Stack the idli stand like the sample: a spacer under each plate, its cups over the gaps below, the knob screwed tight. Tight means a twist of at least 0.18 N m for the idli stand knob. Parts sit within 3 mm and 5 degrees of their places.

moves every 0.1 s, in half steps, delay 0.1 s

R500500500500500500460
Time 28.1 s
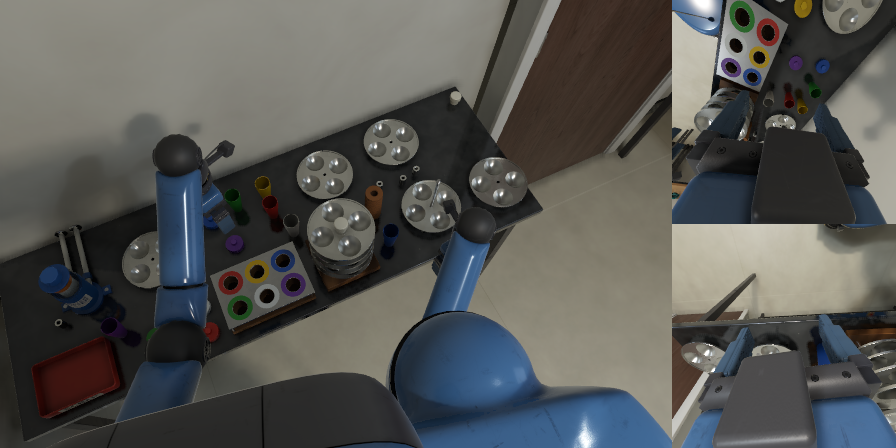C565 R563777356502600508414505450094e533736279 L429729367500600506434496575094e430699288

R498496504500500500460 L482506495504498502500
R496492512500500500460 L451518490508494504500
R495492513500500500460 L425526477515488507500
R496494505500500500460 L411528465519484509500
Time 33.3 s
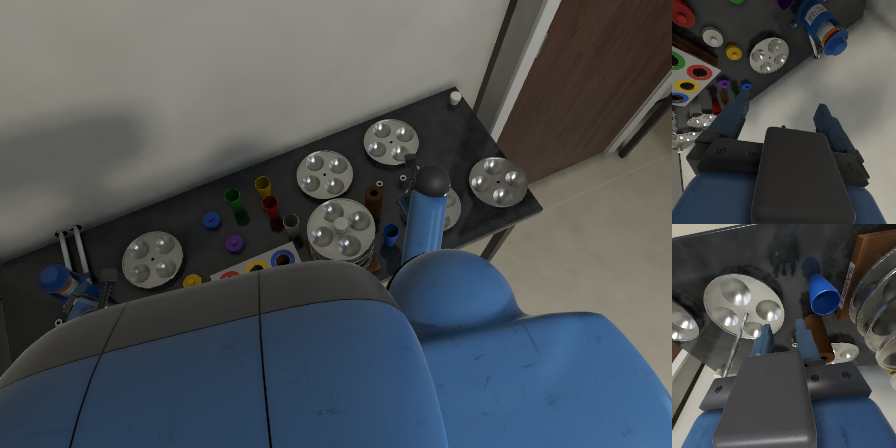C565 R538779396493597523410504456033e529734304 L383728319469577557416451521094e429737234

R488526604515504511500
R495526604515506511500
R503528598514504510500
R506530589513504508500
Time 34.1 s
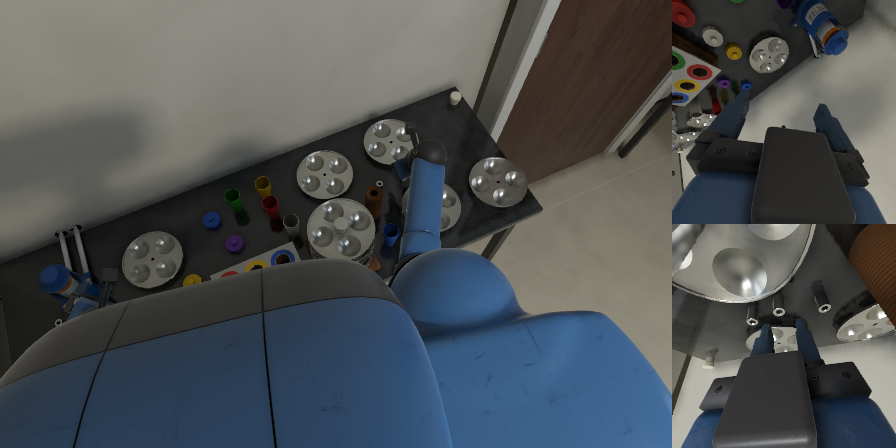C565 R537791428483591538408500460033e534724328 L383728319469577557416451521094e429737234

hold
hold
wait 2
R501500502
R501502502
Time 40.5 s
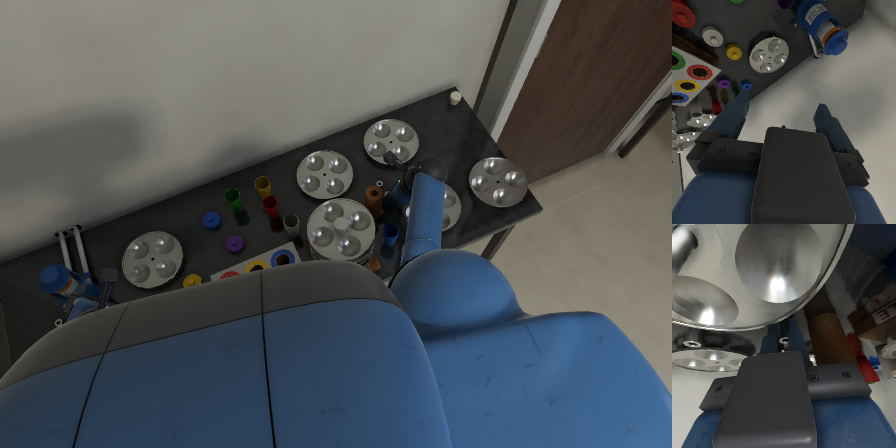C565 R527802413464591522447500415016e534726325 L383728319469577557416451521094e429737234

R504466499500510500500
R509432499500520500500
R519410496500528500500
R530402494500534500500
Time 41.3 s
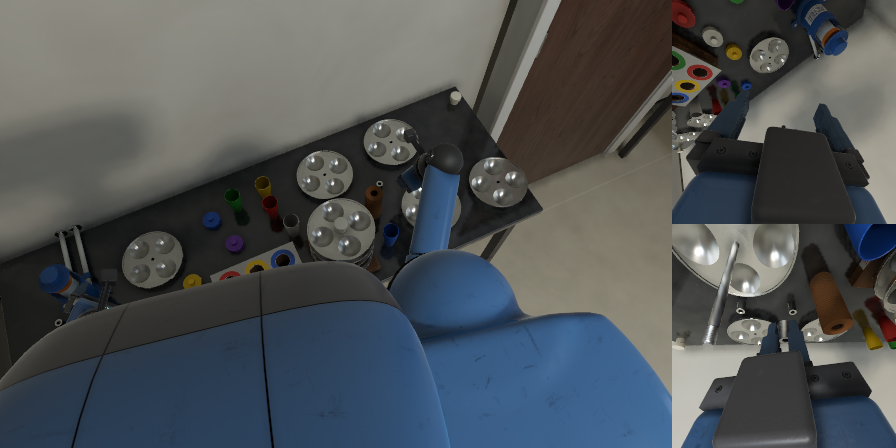C565 R539771410476591534420501441016e534731313 L383728319469577557416451521094e429737234

R568430474498534501500
R562444476500530500500
R548470481500522500500
R534494489500514500500
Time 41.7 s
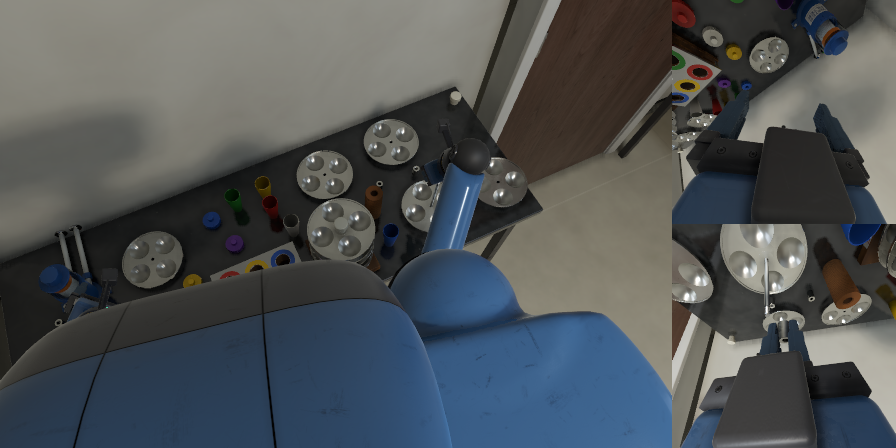C565 R553757405484591539408500462016e537731311 L383728319469577557416451521094e429737234

R518506495
R506508498
hold
hold
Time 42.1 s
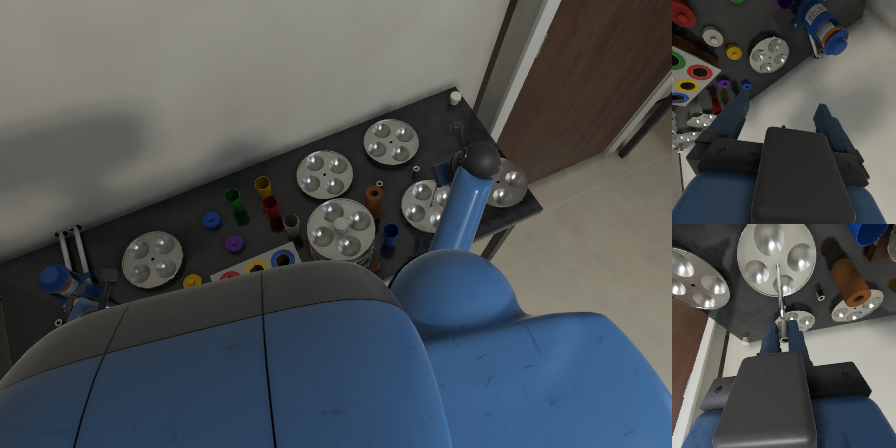C565 R556759404486591540406500465016e537732310 L383728319469577557416451521094e429737234

hold
R500506500
R500512503
R500518503
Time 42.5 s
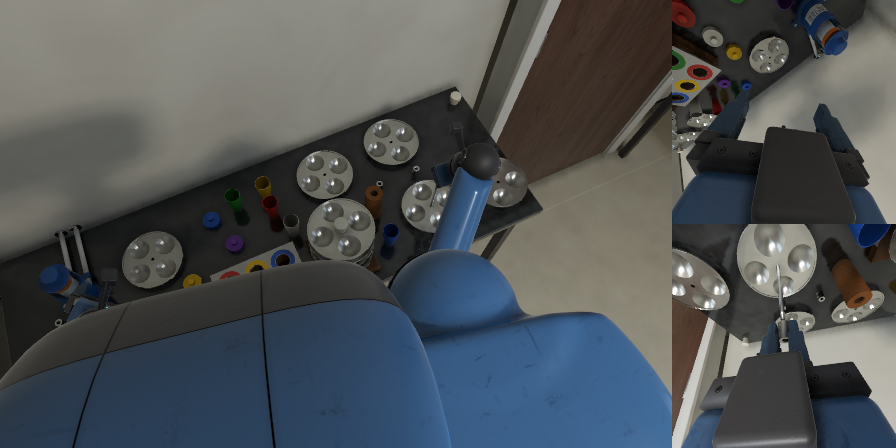C565 R556760404486591540406500465016e537732310 L383728319469577557416451521094e429737234

R500522500
R500534500
R500546500
R499562498
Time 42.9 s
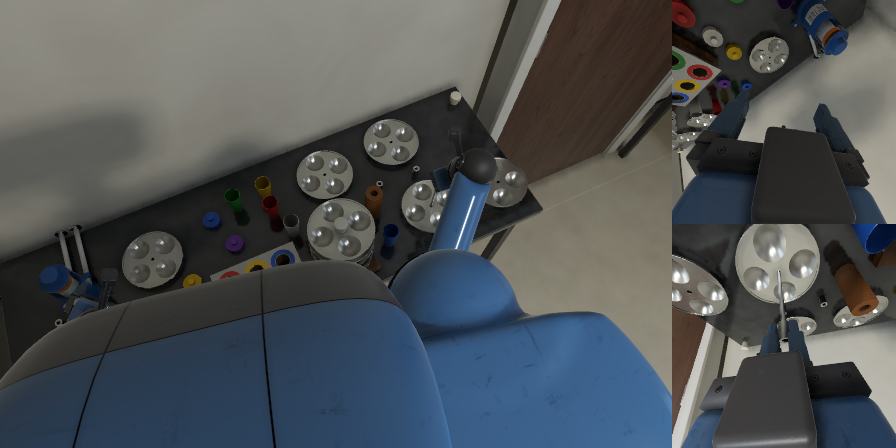C565 R556767404485591540406500465016e536732309 L383728319469577557416451521094e429737234

R500572500
R502578499
R502580499
R500572500
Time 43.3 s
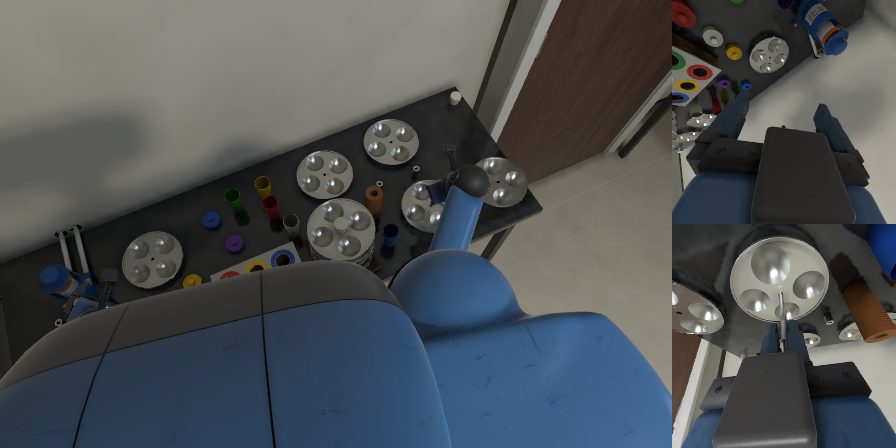C565 R556787404485591540406500465016e535733307 L383728319469577557416451521094e429737234

R500558500
R499544498
R500530497500500500518
R500514497
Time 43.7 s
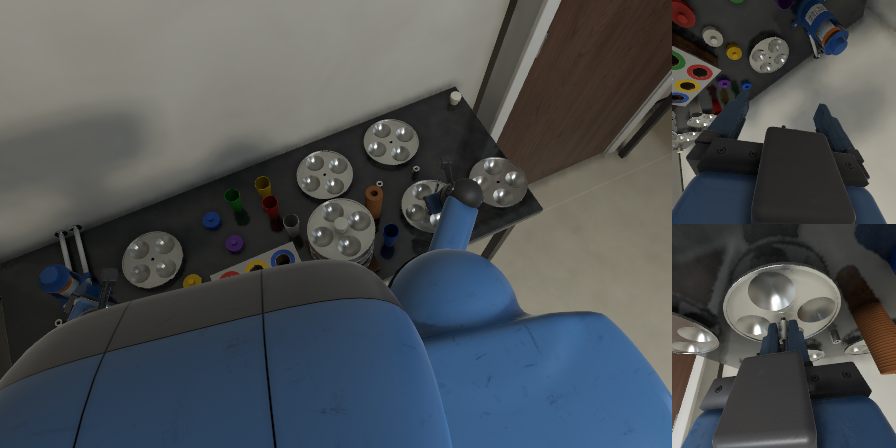C565 R556795404485591540406500465016e536733307 L383728319469577557416451521094e429737234

hold
R500500500
hold
hold
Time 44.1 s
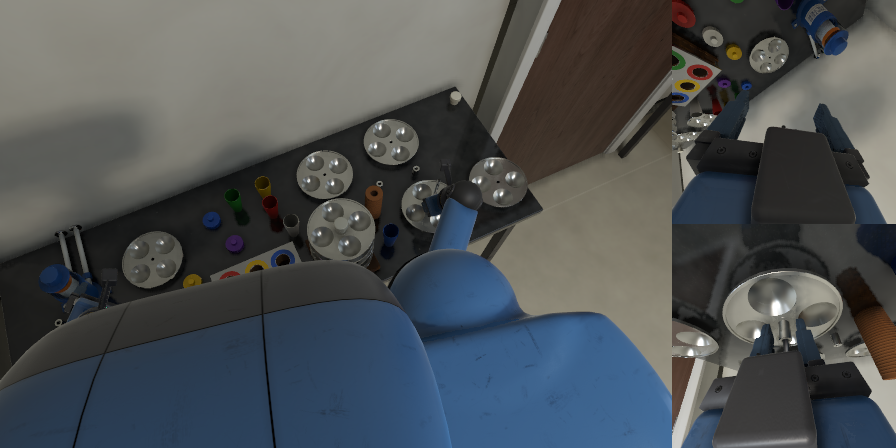C565 R556796404485591540406500465034e536733307 L383728319469577557416451521094e429737234

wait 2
R501468487
R500436473500498500500
R493424463503488498500
R487424460507474495484
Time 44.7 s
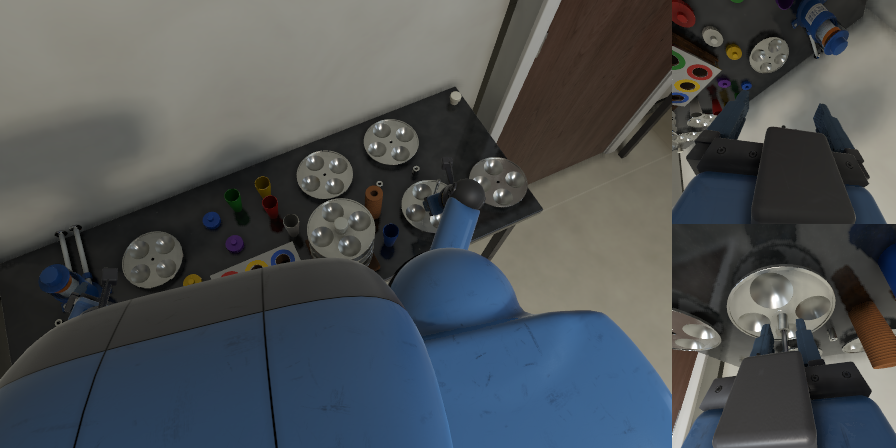C565 R556787401485590540407501464034e534734302 L383728320469577557416451521094e429737234

R480428458508466494500
R476432458509464496500
R470434458509464496500
R466436458509464496500
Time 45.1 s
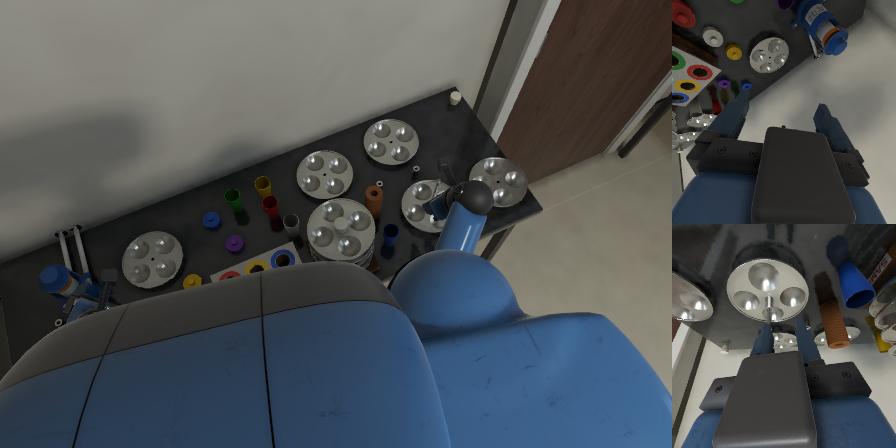C565 R552771391479588542418508443030e532736295 L383728319469577557416451521094e429737234

R459438456509464496500
R452442456509464496500
R444448456509464496500
R438452458512464496500
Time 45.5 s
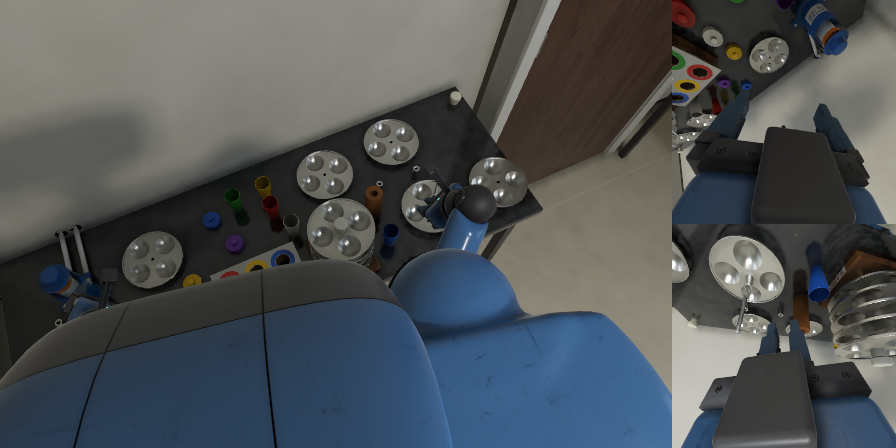C565 R542758382471586541437515424018e529737288 L383728319469577557416451521094e429737234

R435458463512464496500
R430466464510464498500
R426472464510464498500
R423474467513464498500
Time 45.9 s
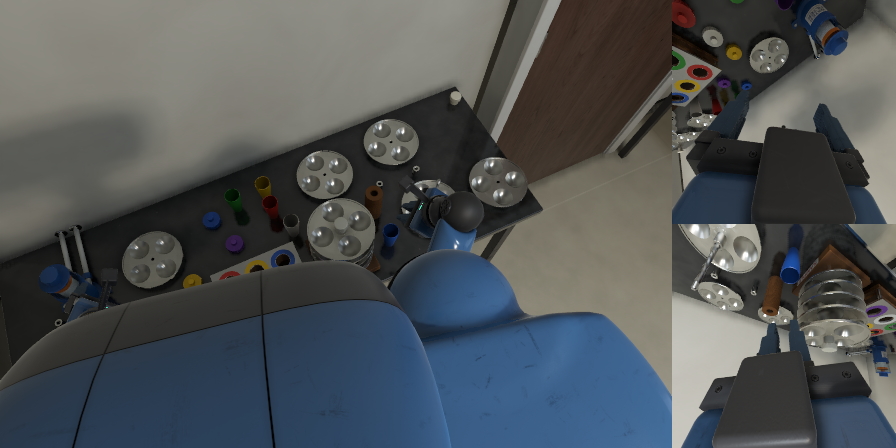C565 R528750373463584540460524412018e526737282 L383728319469577557416451521094e429737234

R420478470513464498500
R418482474512466499500
R417486476512466499500
R417488476513464498500
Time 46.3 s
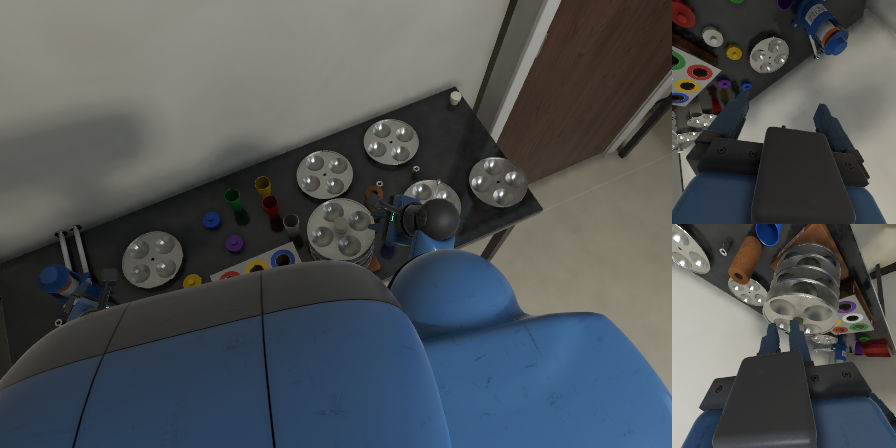C565 R510745367454581537485534407018e525737276 L383728319469577557416451521094e429737234

R416490478514464500500
R415492479513466501500
R413494481513466501500
R412494483514466500500
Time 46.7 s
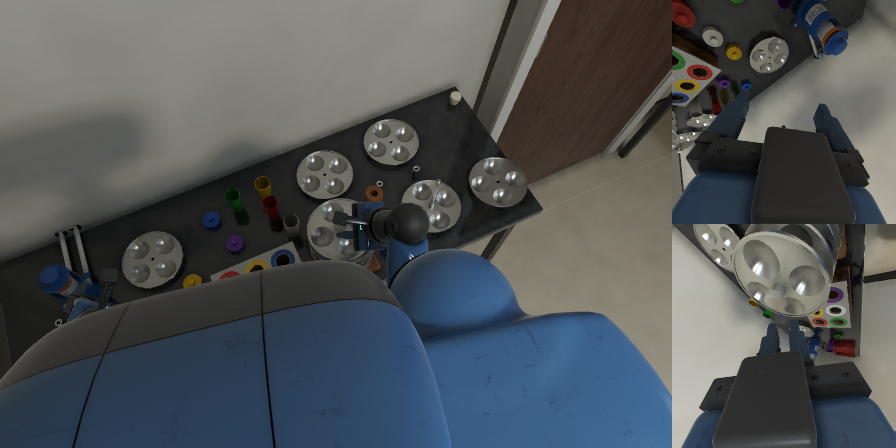C565 R491743362446578532510543410018e527736274 L383728319469577557416451521094e429737234

R414496485514466500500
R413496488514466502500
R413498488514466502500
R411498489514466502500
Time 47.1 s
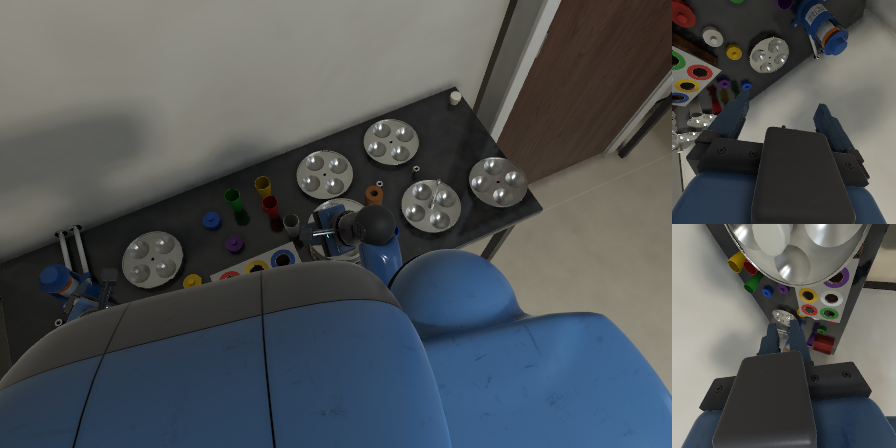C565 R472742358439575525532552421018e528737277 L383728319469577557416451521094e429737234

R411498492515466504500
R411498495515466504500
R411498495515468504500
R412498496515468504500
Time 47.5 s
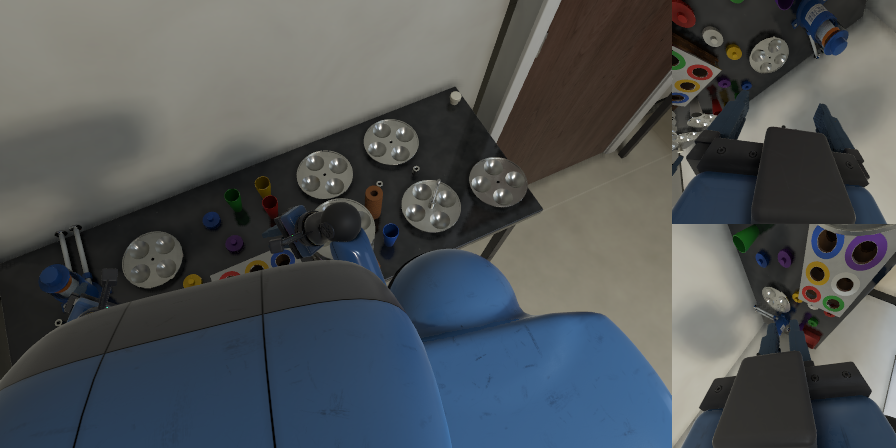C565 R452742356432571517549561438018e525737284 L383728319469577557416451521094e429737234

R411498499515466504500
R411498499516466506500
R410498500516468506500
R411498502516468506500
